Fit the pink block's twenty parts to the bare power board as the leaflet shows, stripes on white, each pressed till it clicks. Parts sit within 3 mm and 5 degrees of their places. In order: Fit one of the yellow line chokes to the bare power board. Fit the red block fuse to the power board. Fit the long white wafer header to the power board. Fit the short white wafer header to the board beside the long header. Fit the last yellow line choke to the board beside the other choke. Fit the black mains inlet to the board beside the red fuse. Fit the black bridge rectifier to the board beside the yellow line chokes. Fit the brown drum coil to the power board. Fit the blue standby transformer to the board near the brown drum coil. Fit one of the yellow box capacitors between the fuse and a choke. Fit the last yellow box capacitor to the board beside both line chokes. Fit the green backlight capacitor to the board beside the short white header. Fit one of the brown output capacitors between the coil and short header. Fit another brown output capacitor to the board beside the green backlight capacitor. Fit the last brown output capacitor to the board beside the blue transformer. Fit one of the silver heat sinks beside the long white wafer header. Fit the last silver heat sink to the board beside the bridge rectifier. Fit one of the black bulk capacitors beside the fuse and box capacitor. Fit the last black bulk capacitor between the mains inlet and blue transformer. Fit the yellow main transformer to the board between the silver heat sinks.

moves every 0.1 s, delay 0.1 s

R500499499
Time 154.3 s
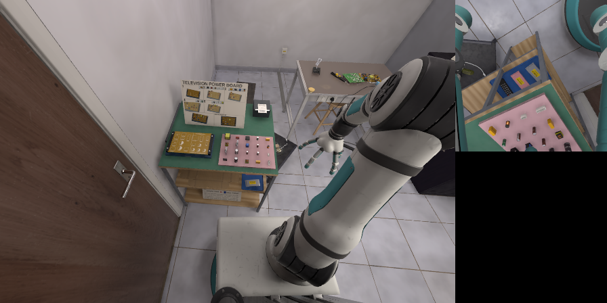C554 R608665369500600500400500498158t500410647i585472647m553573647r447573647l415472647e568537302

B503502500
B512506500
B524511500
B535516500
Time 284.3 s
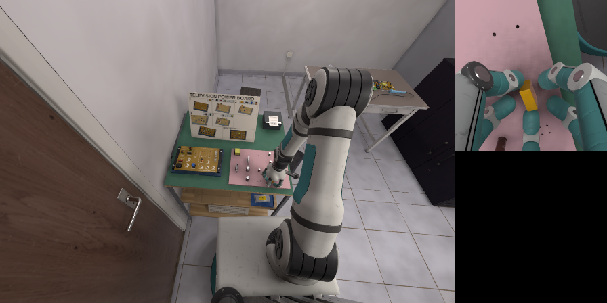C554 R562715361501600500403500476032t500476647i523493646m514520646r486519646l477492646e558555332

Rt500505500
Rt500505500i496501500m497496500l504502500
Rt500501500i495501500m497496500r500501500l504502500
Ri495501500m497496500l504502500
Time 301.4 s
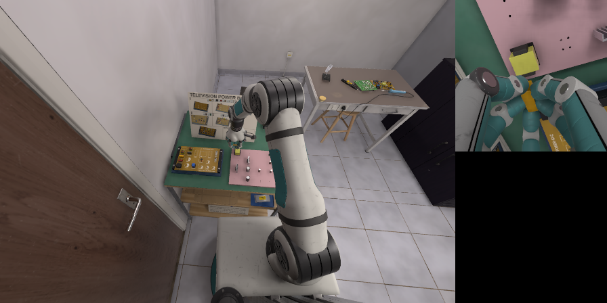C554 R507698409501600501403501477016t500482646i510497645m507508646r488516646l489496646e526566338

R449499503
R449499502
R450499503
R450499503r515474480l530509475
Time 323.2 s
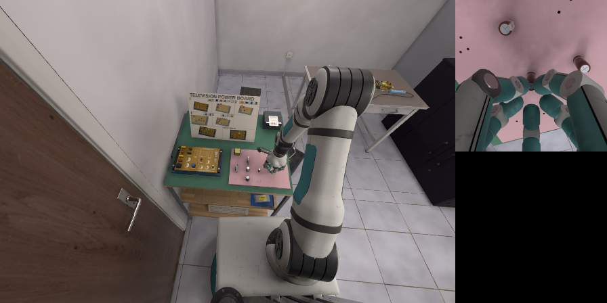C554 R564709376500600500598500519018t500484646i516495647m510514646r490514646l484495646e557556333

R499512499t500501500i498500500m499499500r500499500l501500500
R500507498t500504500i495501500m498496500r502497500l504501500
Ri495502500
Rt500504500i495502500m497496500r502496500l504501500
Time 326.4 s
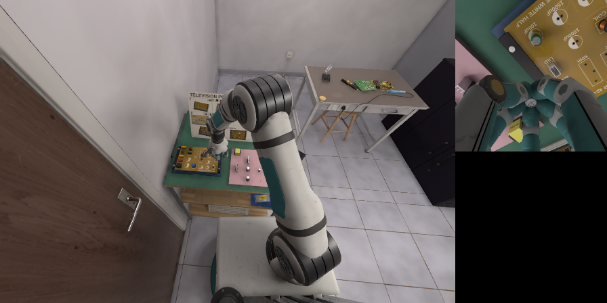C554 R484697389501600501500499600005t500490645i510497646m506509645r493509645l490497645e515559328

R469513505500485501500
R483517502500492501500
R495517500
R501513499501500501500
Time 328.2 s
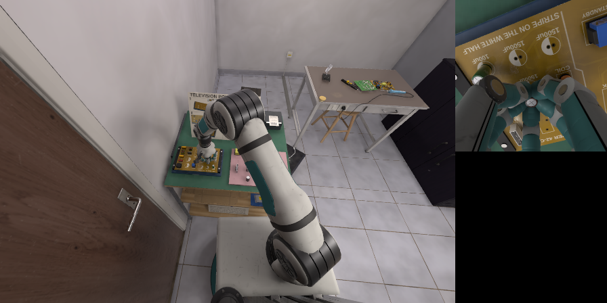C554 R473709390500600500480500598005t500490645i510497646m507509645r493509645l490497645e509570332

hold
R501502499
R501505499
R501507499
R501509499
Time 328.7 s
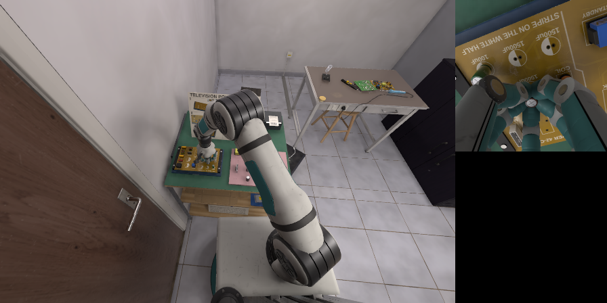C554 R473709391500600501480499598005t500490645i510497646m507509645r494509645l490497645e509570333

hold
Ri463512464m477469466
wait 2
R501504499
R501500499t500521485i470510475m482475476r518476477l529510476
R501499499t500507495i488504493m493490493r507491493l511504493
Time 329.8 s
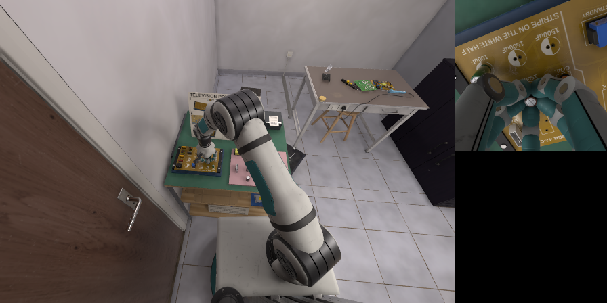C554 R473709390500600500480500598010t500487646i512496646m508511646r492511646l488496646e509570333

Rt500498499i502500499m501502499r499502499l498500499
Rt500497499i503499499m502502499r498502499l497499499
Rt500497500m502503500r498502500l497499500
Ri503499500m501502500
Rt500498501i502499501m501501501r499501501l498500501
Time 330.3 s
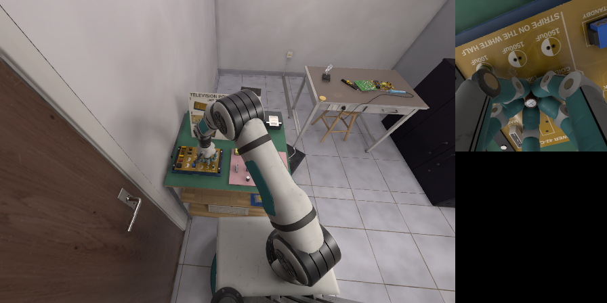C554 R473709390500600500480500598016t500484645i515495645m509514645r490513645l485495645e509570332

R501496499i502500501m501501501r499501501
R501492499l499500501
R501487499t500499501r500501501
R503483499t500500501i500500501m500500501r500500501
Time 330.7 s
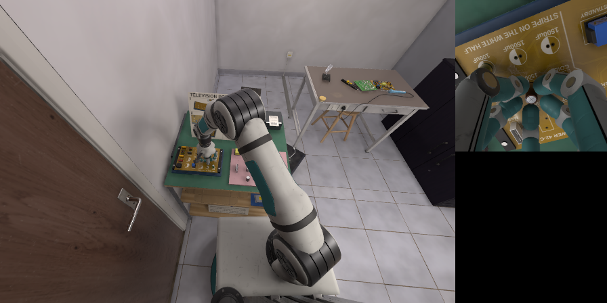C554 R473706390500600501481499598019t500483646i517495646m510514646r490514646l483495646e510568331

R515481497500501500500t500502500i497501499m498497499r502498499l503501499
R528482494500502500500t500501500i499500500m500499500r500499500l501500500
R540488492500504500500
R547494491500505500500t500499500
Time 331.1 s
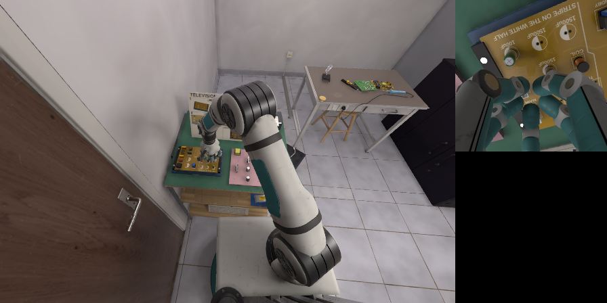C554 R484700388500600501484499599016t500484646i515495646m510513646r490513646l485495646e516560329

R550498490500505500500r500501500
R551499490500505500500
R551499490500505500500
R550499490500505499500
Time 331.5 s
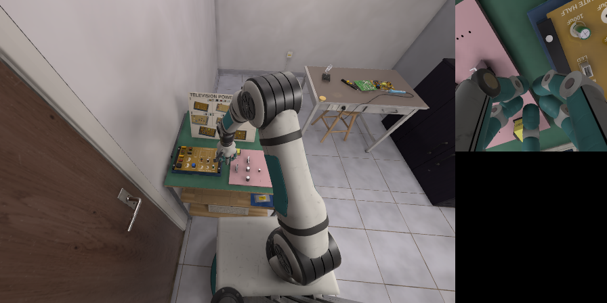C554 R505699385499600501491499600018t500483646i516495646m510513646r490514646l484495646e527554328

R550500490500505499500
R550500490500505500500
R551499490500505500500
R551500489499505499500
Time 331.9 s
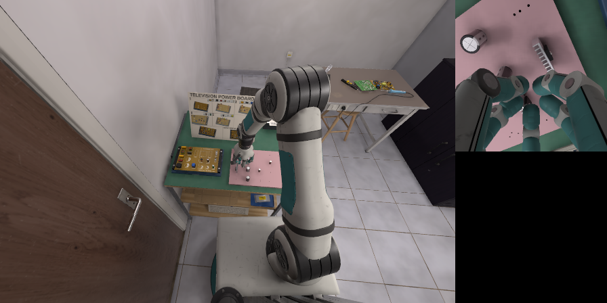C554 R527700381499600501499499600018t500483646i516495646m510513646r490514646l484495646e538550327

R549504490499505499500
R545509491500505499500
R532515493500504499500
R517517496500503500500
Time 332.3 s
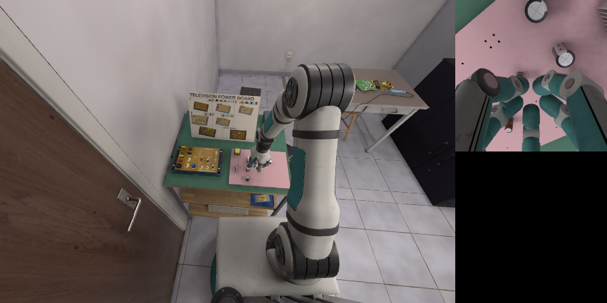C554 R545704378500600500506500600018t500483646i516495646m510513646r490514646l484495646e547551329

R507512498
R502505500
hold
R500500499
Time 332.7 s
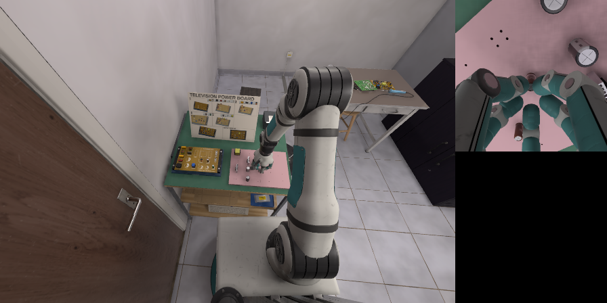C554 R547707377500600500507500600018t500483646i516495646m510513646r490514646l484495646e548554331

hold
hold
R501506499
R502512499
R502514499
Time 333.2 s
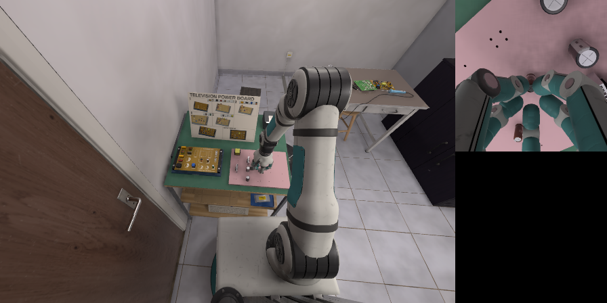C554 R547709377500600500507500600018t500483646i516495646m510513646r490514646l484495646e548556333

R501512499t500501500i499500500m499499500r501499500l501500500
R500507499t500505500i496501500m497496500r503496500l504501500
hold
Rt500505500i496502500m497496500r503496500l504501500
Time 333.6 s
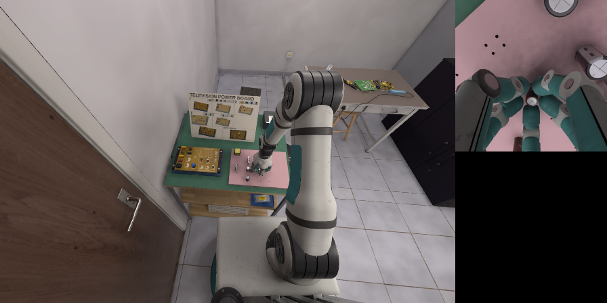C554 R547714377500600500507500600013t500486647i514495647m509512647r491512647l486495646e548558335

Rt500505500i495502500m497496500r503496500l504502500
Rt500500499i495502500m500500499r500499500l500501500
R501499499t500507496i491503495m494491494r506491494l509503495
Rt500518488i476508482m484478481r516478481l524507482
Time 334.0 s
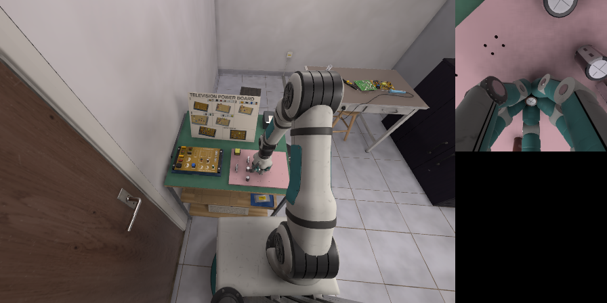C554 R547714377500600500507500600010t500487647i511496648m508511647r492511648l487496647e548558335

Rt500527479i465511466m477469467r523469466l536511467
Rt500529477i464512463m477468464r524467462l538512464
R501498499t500528478i464512464r524468463l537511465
R501493499t500527479i465512465
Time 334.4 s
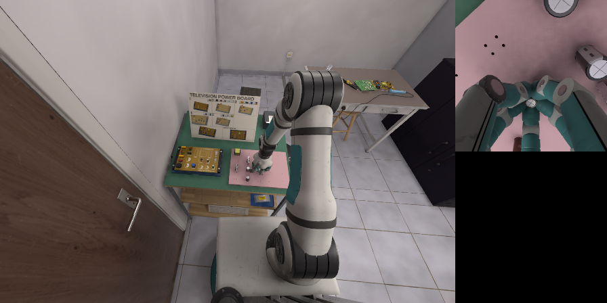C554 R547714377500600500507500600005t500490645i509497646m506509646r493509646l489497646e548558335

R501487499
R501478499
R498470499500501500500
R484467501500508500500
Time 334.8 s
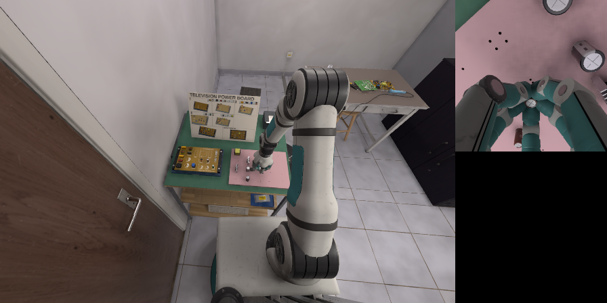C554 R547707377500600500508500600005t500490645i509497646m506509646r493509646l489497646e548552329

R468470501500516500500
R456481502500524499500
R450492502500531500500
R447498502500534500500
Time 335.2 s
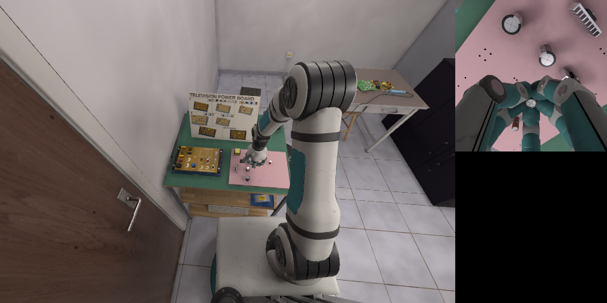C554 R532696378501600500535499594005t500490645i509497646m506509646r493509646l489497646e538548324

R447499502500534501500
R447499502500534501500
R447499502500534501500
R447499503501534500500
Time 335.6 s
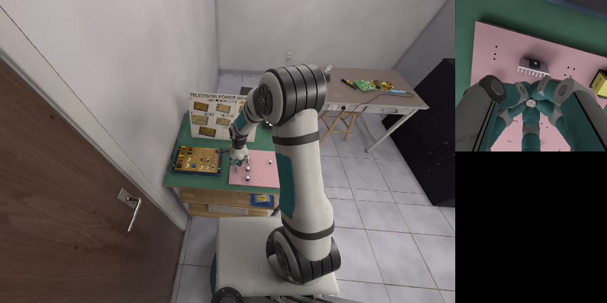C554 R508696379501600500577499564005t500490645i509497646m506509646r493509646l489497646e527551324

R448499503501534500500
R448500502501534501500
R449502502500533501500
R455507501500528501500
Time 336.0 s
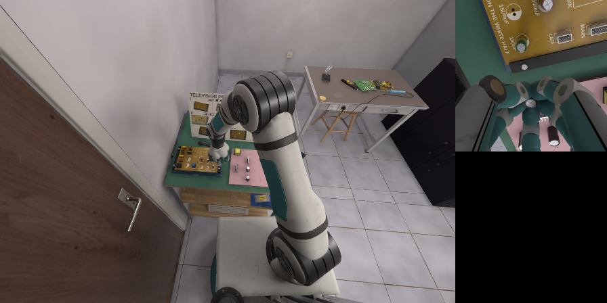C554 R485696380502600500598498518005t500490645i509497646m506509646r493509646l489497646e515556324

R465514501500520501500
R481518500500511501500
R495518500
R501513500
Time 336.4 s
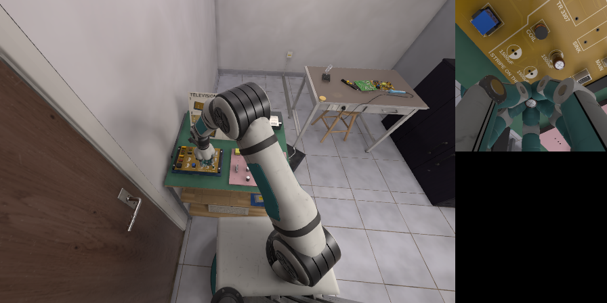C554 R472703381501600499600498493005t500490645i509497646m506509646r493509646l489497646e509563327

R502508500
R501504499501500500500m477469465r524468462l537510465
hold
hold
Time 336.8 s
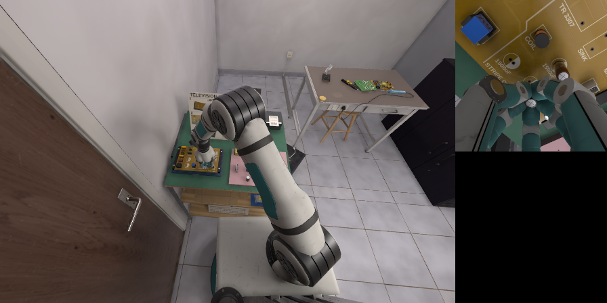C554 R472707381501600500600499493005t500490645i509497646m506509646r493509646l489497646e508565328

hold
R501500499500501500500t499526480r524468463
R501501500500502499500
R501502500
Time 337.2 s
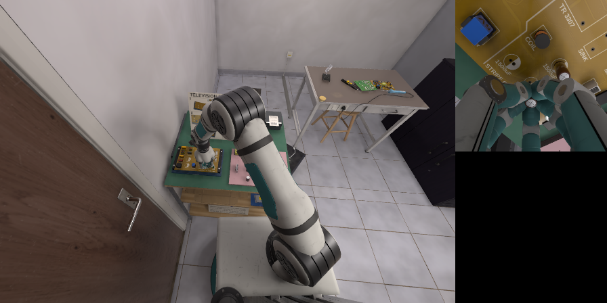C554 R472707381502600500600498491005t500490645i509497646m506509646r493509646l489497645e508565328

R500502499
R501503499
R501503499
hold
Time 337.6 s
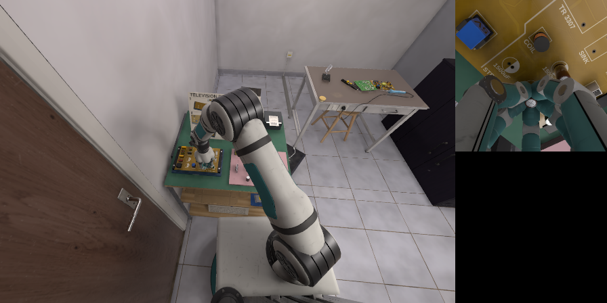C554 R472709381502600500600498491005t500490645i509497646m506509646r493509646l489497645e507566329

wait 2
R501501499
R501504499
R501506499
R501508499
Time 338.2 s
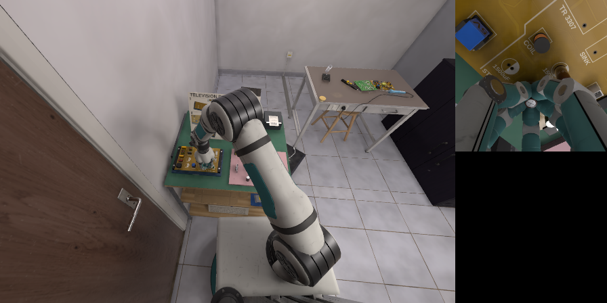C554 R472709381502600500600498491005t500490645i509497646m506509646r493509646l489497645e507567329

Rt499526481m476470466l537510466
Rt500527479m477469465r523468464l536511466
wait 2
R501503499
R501499499t500521485i471509476m482474475r519474475l530509476
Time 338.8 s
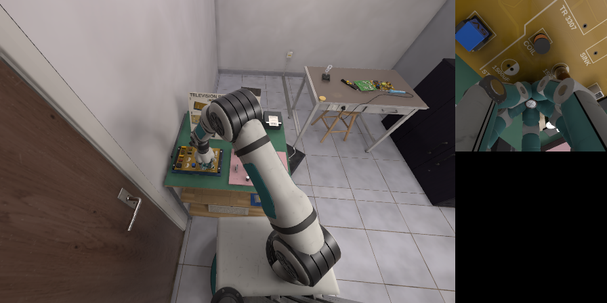C554 R472709382502600500600498491005t500490645i509497646m506509646r493509646l489497645e507567330

R501499499t500508495i489504493m493490493r507490493l511503493
Rt500499500i500501500m499500500r500499500l500501500
Ri500500499m500501500r499500500l499500500
Ri500500499r500500499
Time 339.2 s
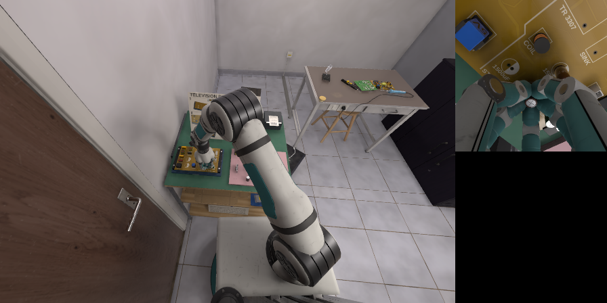C554 R472709381502600500600498491010t500488646i512496646m507511647r492511647l487497646e507567329

Rt500500499i500500499m500500499r500500499l500500499
Rt500498499i502499499m501501499r499502499l498499499
Rt500497499i503499499m502502499l497499499
Rt500497499r498502499
Rt500499500m501502500r499501500l499499500
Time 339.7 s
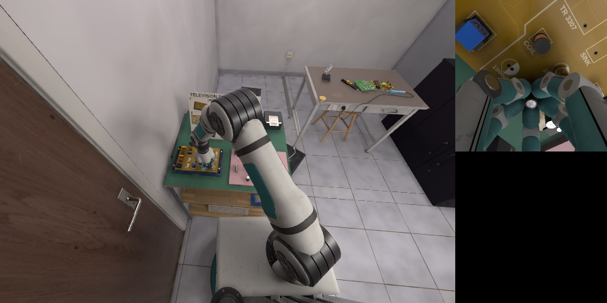C554 R472709381502600500600498491014t500485645i514496645m509512646r491513646l485496645e507567329

R501498499t500499501i502499501r499501500l499499501
R501495499t500499502i502499501m501501501r500501501
R501492499t500498501m501501501
R501487499
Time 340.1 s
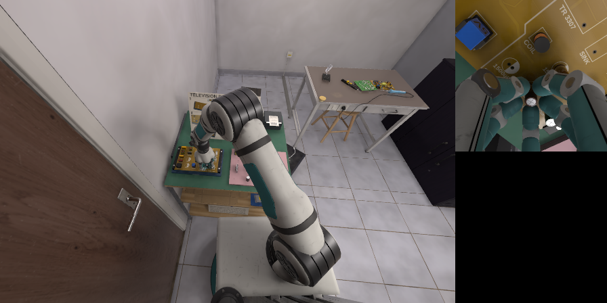C554 R472708381502600500600498491018t500483646i516495646m510514646r490514647l484495646e508566328

R504483499i500500501
R515481501t500500501i500500501
R529483502
R541488503
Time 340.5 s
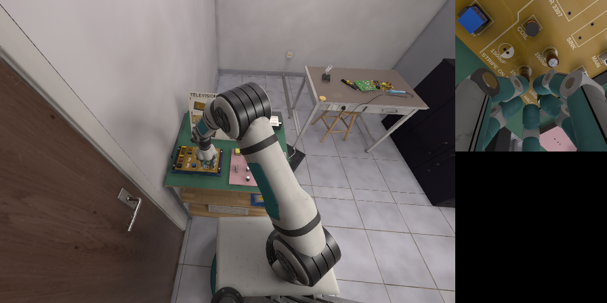C554 R479701382502600500600498491018t500483647i516495647m510514647r490514647l484495646e513560326

R548494504
R551498504
R552499504
R552499504
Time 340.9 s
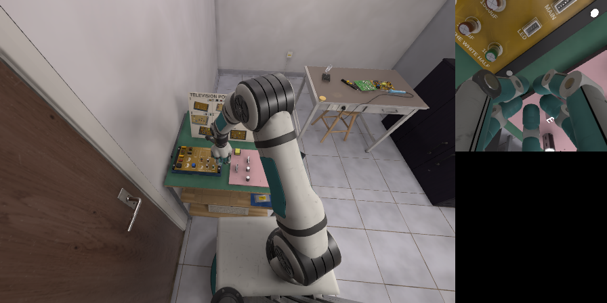C554 R500699384502600500600498491018t500483647i516495647m510514647r490514647l484495646e523555328

R552499504500499500500
R552499504
R552499504501500500500
R552499504
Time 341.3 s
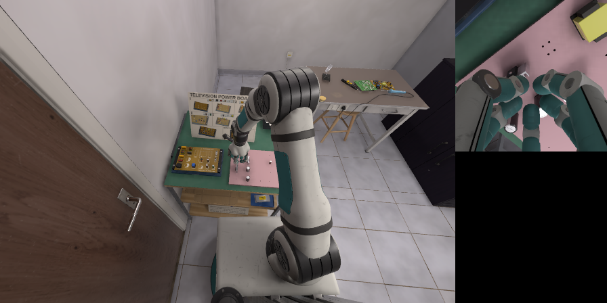C554 R522699386501600500600499492018t500483647i516495647m510514647r490514647l484495646e535553329

R552500504500500500500
R552499505
R552499505
R552501504
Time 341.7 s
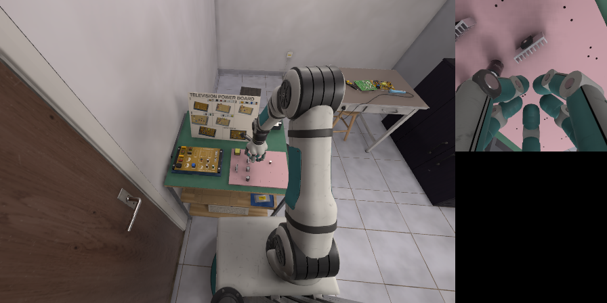C554 R545699389501600500600499492018t500483647i516495647m510514647r490514647l484495646e546553331

R550504503
R542509503
R532514503500499500500
R519516501
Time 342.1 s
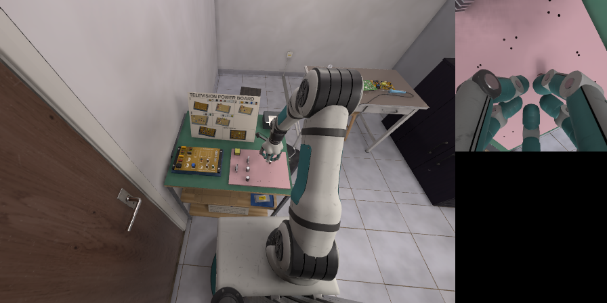C554 R563704391500600500600500492018t500483647i516495647m510514647r490514647l484495646e556557334

R508513500501500500500
R502507499
hold
hold
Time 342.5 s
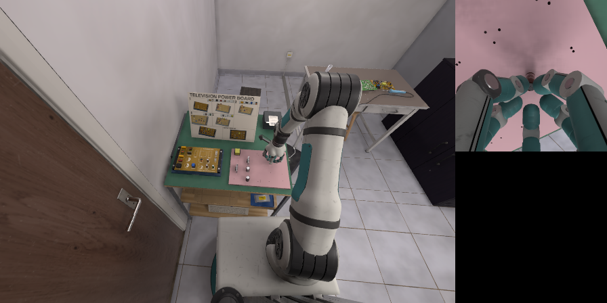C554 R565708391500600500600500492018t500483647i516495647m510514647r490514647l484495646e558559336

hold
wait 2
R500505499
R500512499500499500500
R500514499
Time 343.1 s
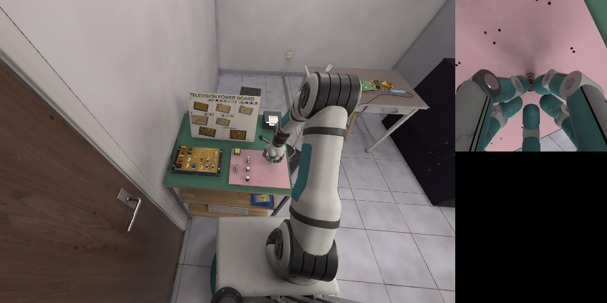C554 R565709391500600500600500493018t500483647i516495647m510514647r490514647l484495646e558561337

R500512499500500500500
R500507499
hold
hold
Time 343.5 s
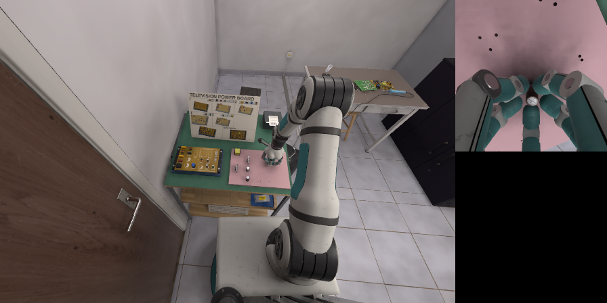C554 R564714391500600500600500493018t500483647i516495647m510514647r490514647l484495646e558564339

Rt500503500i498501500m499499500r501498500
Rt500506500i495502500m497496500r503496500l504501501
Ri495502500r503496500
Rt500506500i494502500m497496500r503495500l505501500
Rt500501499i494502499l506502499
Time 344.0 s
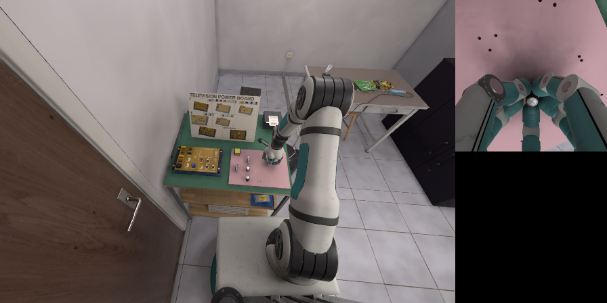C554 R564714391500600500600500493011t500488647i513496647m508511647r492511647l486496647e558563339

Ri499500499m500499499r501499499l506502499
Rt500504498i496501498m498497498r503497498l502501499
Rt500516492i481506487m489484488r512484487l517505488
Rt500525484i467511474m480473476r520472475l529509476
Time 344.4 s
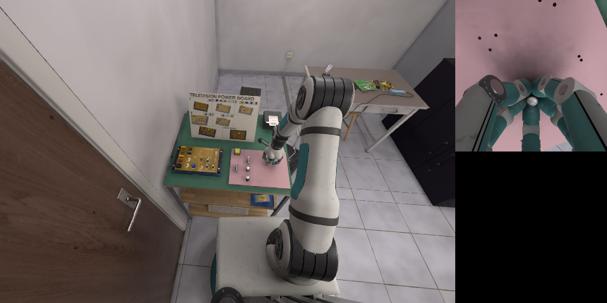C554 R564714391500600500600500493009t500488647i512496648m508511647r492511648l488496647e558563339

hold
R501498499m481474476
R501494499i470510476
R500488499
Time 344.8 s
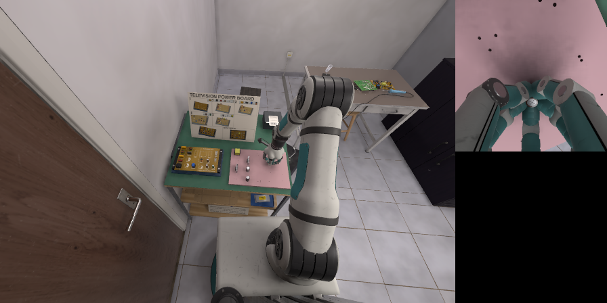C554 R565713391500600500600500493006t500490647i510497647m507510647r493509647l490497646e558563338

R500479500
R498472499
R487468498
R474468497
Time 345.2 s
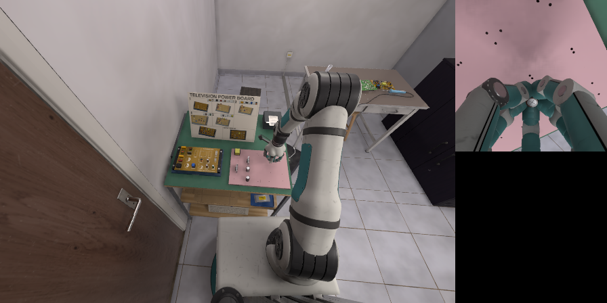C554 R563704391500600500600500493006t500490647i510497647m507510647r493509647l490497646e555556333

R462478496
R454490495t500524483i468510473m481473474r520473473l529510475
R451498495t500525482i466511471m480472472r522471471l531510473
R451499495t500526481i465511469m479470470r522470469l532510472
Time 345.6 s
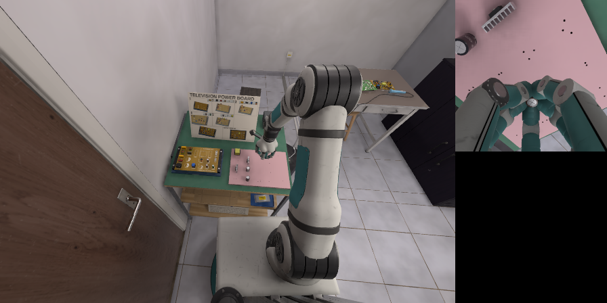C554 R546696389501600500600499493006t500490647i510497647m507510646r493510647l490497646e546551329

R452499495
R451499495t500529478i462512464m477468465r524468464l535511467
R451499495
R451499495
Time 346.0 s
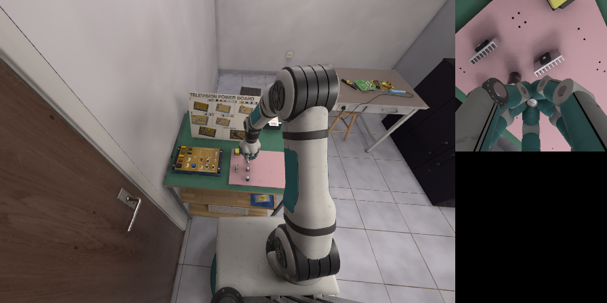C554 R524696387501600500600499493006t500491647i510497647m507509646r493509647l490497646e535552328

R452500494t500529476i461513462m476467463r525467462l536511465
R452499495
R452499495500500500500
R451499495
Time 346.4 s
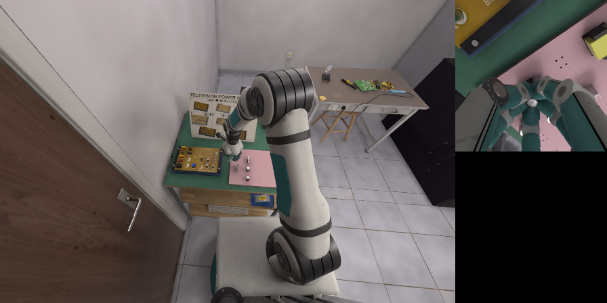C554 R502696385501600500600499493006t500491646i510497647m507510646r493509647l490497646e524554326

R451499495
R452499495
R452500495
R453501495
